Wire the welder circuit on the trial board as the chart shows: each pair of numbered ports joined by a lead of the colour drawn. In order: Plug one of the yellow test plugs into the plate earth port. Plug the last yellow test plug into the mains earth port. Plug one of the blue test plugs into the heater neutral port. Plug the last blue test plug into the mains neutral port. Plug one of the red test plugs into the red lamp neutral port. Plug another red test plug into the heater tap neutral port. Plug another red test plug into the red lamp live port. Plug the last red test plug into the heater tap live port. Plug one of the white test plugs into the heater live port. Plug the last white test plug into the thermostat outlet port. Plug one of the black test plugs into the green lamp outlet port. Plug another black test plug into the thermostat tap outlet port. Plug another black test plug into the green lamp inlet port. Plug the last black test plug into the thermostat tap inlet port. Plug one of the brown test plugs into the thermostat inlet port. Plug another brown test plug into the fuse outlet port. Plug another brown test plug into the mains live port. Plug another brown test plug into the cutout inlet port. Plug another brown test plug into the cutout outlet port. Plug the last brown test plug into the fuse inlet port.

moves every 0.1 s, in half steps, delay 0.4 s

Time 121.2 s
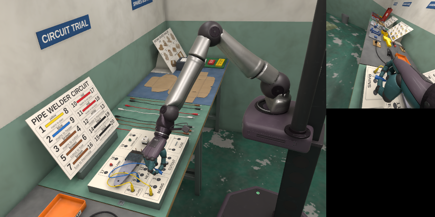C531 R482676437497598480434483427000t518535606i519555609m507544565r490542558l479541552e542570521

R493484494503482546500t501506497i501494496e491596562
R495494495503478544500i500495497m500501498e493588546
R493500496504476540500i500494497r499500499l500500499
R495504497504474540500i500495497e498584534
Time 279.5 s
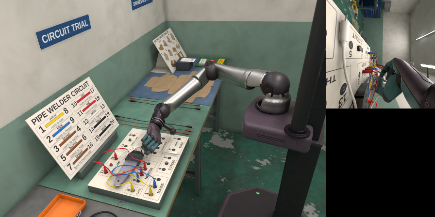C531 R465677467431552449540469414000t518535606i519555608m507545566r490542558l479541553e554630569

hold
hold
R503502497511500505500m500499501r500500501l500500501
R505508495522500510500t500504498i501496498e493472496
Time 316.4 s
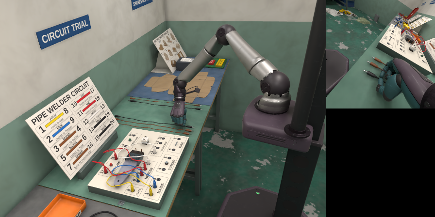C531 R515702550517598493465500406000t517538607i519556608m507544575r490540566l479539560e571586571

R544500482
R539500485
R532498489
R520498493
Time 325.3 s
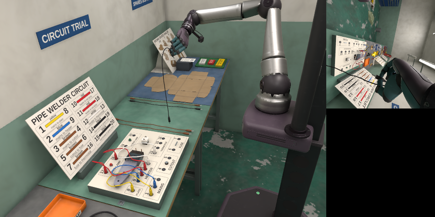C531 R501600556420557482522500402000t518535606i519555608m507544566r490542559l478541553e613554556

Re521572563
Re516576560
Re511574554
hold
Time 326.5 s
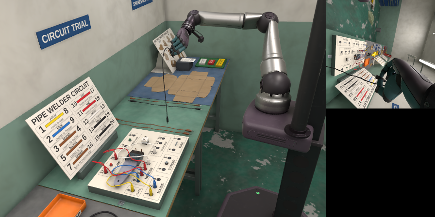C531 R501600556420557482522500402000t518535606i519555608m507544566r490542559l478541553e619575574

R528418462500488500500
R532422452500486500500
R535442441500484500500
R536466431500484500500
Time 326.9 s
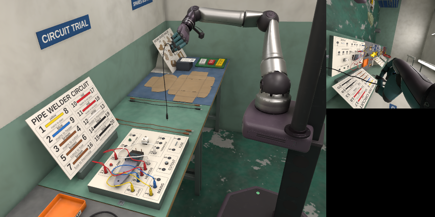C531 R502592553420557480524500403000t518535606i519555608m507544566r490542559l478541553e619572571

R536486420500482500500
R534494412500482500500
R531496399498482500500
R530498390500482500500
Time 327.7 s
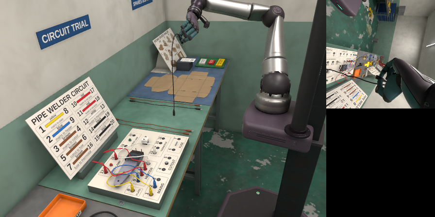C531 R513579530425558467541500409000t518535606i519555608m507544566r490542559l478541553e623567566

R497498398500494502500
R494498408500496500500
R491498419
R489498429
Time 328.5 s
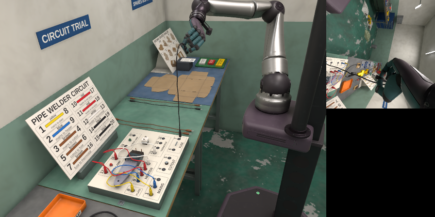C531 R514579496429557460549500413000t518535606i519555608m507544566r490542559l478541553e618560561

R498498483e493496496
Re496498499
hold
hold
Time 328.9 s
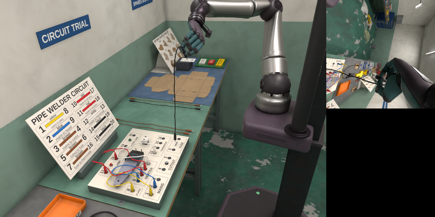C531 R512579488429557460549500413000t518535606i519555608m507544566r490542559l478541553e615558559

hold
R504506499
R507538498
R505572497
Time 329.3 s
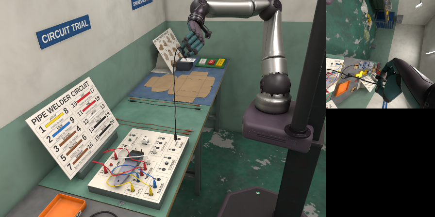C531 R511579486429557459549500413000t518535606i519555608m507544566r490542559l478541553e615557559

R487594503e482522524
R463594509e459520523
R431580520500504500500e436516517
R409568527500510500500t501504498l501500501e424514514
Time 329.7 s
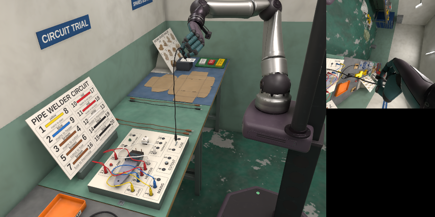C531 R512582486429557459549500413000t518535606i519555608m507544566r490542559l478541553e615559560

R402558531500524502500t501505498i501496498r500500499l501500500e437508505
R406552530501536504500t500505497i501495497m500500499l500500499
R415546528501546504500t500506497m500500498r500501498
R421542526501550504500i501494497l500501498
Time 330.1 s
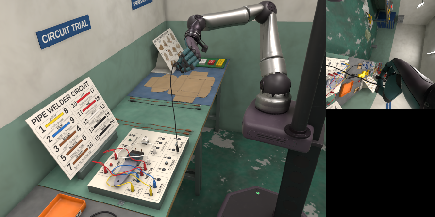C531 R505597488428557460549499413000t518535606i519555608m507544566r490542559l478541553e606562564

R419550527499550504500m500501498r499501498
R414562530499548504500t501507497
R409578533499540504500
R409590535500532502500
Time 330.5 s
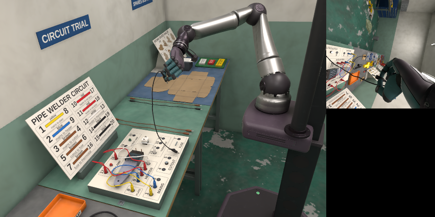C531 R488606493421556474531500405000t518535606i519555608m507544565r490542558l478541552e599561563

R413602536500520502500
R417608535
R419614529496504501500
R420616523489502501500e411616535
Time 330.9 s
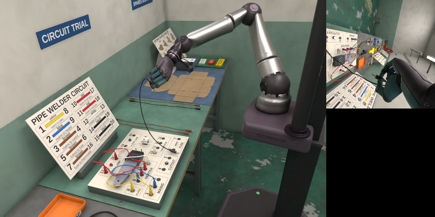C531 R473617499417555495506499400000t518536606i519555608m507545563r489543556l478542551e589564563

R421620511483500502500e413640536
R421620501477500500500
R424622489469500501500
R426622484465500500500
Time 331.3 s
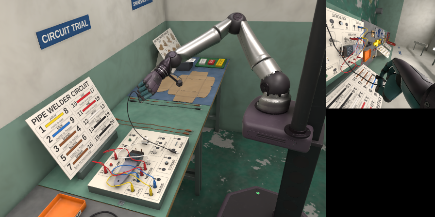C531 R459635505416555499500498400000t518536606i519555608m507545563r489543556l478542551e574579569

R436618484467500500500
R448610485473500501500t500505497
R469586490481502501500i501495497
R487562495t500503498i500497498
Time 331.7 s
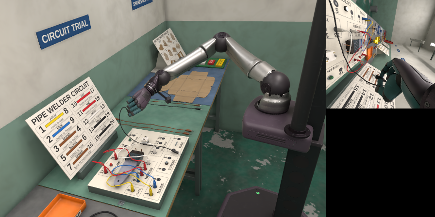C531 R445655505416554491500484401000t518536606i519555608m507545563r489543556l478542551e561607573

R499534498m500499502r500499501l501499501
Rr500499502l501499502
Rm500499503
hold
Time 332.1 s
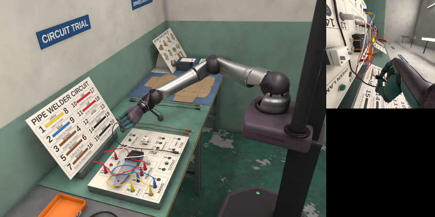C531 R437673502416552483500469405000t518535606i519555608m507545563r489543556l478542551e556629571

hold
hold
R500504498513500499500i501496498r500500501l500500501
R500512494525500500500
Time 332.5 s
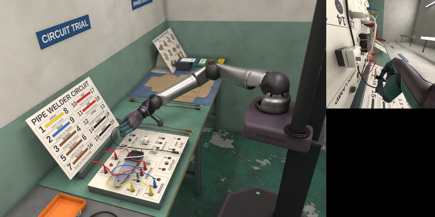C531 R436676502416552483499468405000t518535606i519555608m507544566r490542558l479541553e556631571

R499518489535500500500t501504498m500500499r500500499l500500499
R499520489539500501500
R498522491537500501500
R498524493533500500500
R499524496523500500500
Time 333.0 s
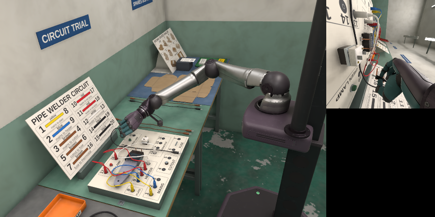C531 R436678501416553489499479402000t518535606i519555608m507544566r490542559l478541553e554626569

R501518496
R502512499
R502504500
R502500500
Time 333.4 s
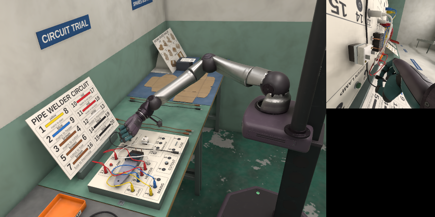C531 R435682500416554499500498400000t518535606i519555608m507544565r490542558l478541552e550617565

hold
hold
R506502500
R508506500
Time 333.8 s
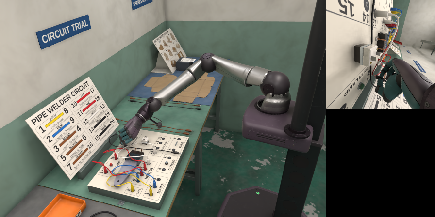C531 R435684500416554500500500400000t518535606i519555608m507544565r490542558l478541552e549617565

R510510500
R510510502e503518505
R508508502e505516505
R508506502e505516505
R508504500
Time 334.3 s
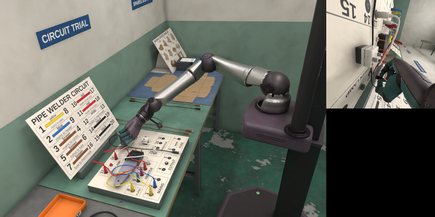C531 R436685500416554500500500400000t518535606i519555608m507544565r490542558l478541552e549618565

R506504500
R506504500
hold
R508502500i500495498m500501499r500501499
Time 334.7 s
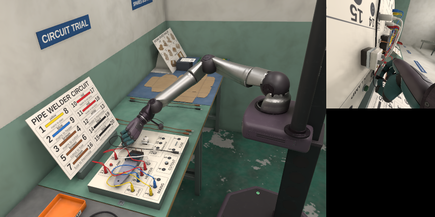C531 R437686500416554500500500400000t518535606i519555608m507544565r490542558l478541552e550620566

R512502501t501505498i501494497m500501498l500501499
R516502502t501506498r500501499
R516502502t501507497i501493496
R514502501t501508496i501492496r500500499
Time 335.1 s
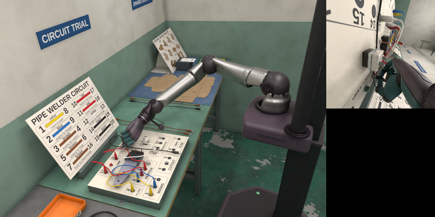C531 R437687500416554500499500400000t518535606i519555608m507544565r490542558l478541552e550621566

R510504500t502509495i502491495m500500499
R506504501
R501504502500500498500
R500506502500500490500
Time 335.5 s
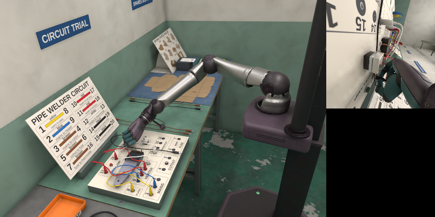C531 R439687500416554500500500400000t517535606i519555608m507545564r490543557l478542551e552621568

R498506501501500480500
R498506500499500471500
R500506498500500467500
R502502499500500465500
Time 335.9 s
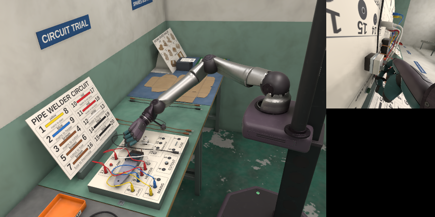C531 R440687500417555500500500400000t518535606i519556609m507545563r490543556l478542551e551620567

R502502500500500465500
R501500502500500473500
hold
hold
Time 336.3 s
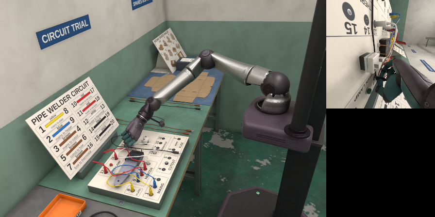C531 R440688500427569500500499400000t517535606i519556609m507545563r490543556l478542551e546609561

hold
hold
Rt501508496i501491494m500500501
Rt500503499i500498497m499499504r500499504l501498502
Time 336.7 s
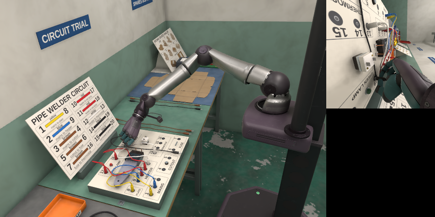C531 R440689500436577500500500400000t517535606i519556609m507545563r490543556l478542551e543604556

Rt500496501i499506499m499499506l501498506
R504498501t500493500i499510499m500498508r500499506l501498507
Rt500492501i499510500m500500503r500499504
Rt500496500i499505500m500500503r500499504l501499503
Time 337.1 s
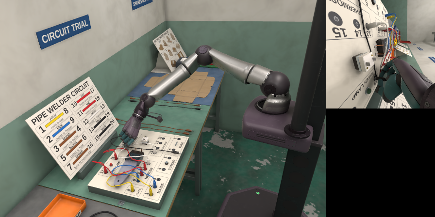C531 R440689501436577500500500400000t517535606i518556609m507544564r490542557l478541552e543604556

Ri500501500m500501505r500500504l500500502
Rm500500503r500500505
Rm500500503r500500505
Rm500500502r500499504
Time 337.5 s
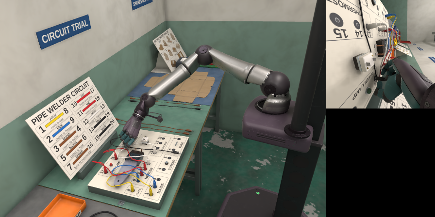C531 R440689501436577500500500400012t517528607i517566608m506543570r490541563l479539559e543604556

R500498500499502496500
R500494498498506483500
R499490498497508470500
R497486497497510462500
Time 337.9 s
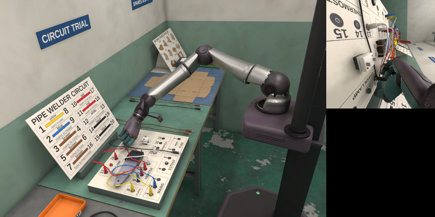C531 R440689501436577500500500400012t517528606i518566608m506543574r490540568l478539560e543604556

R496486499496512460500
R496484499496512460500m499501500r500499500
R496486499496512460500r500500499
R496484499496512460500r500501498
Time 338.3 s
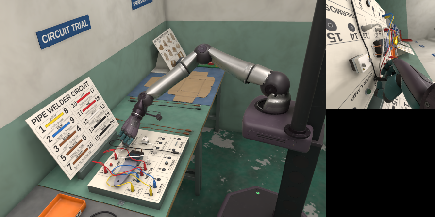C531 R440688500446584501496498400012t517528606i518566608m506543575r490540569l478539560e540600550

R496484499496512460500r500501498
R496484499496512460500
R496486501496512460500r500500499
R496488501496512458500m501500500
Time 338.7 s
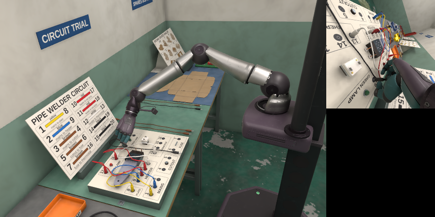C531 R440687500467594501489497401012t517528606i518566608m506544574r490540568l478539560e535598541

R498490501497510464500
R500492500
hold
hold
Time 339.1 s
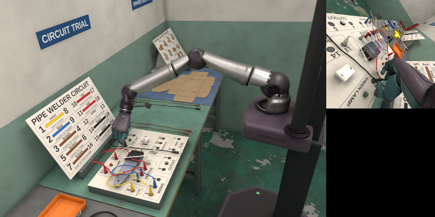C531 R440685500490599500482498402012t517528606i518566608m506544574r490540566l478539560e530603533

Rm500499500
hold
Rt500503500i500497500
R499500504t500505500i500495500
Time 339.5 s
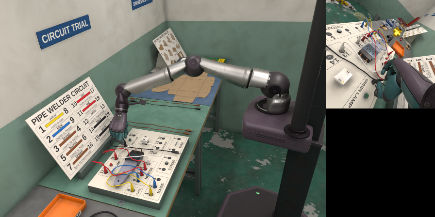C531 R440684500500600499479499402012t517528606i518566608m507544574r490540566l478539560e527607529

R496500507
R496500507i500495500
R499500504i500495500
Rt500501500i500495500
Rt500502500i500495500
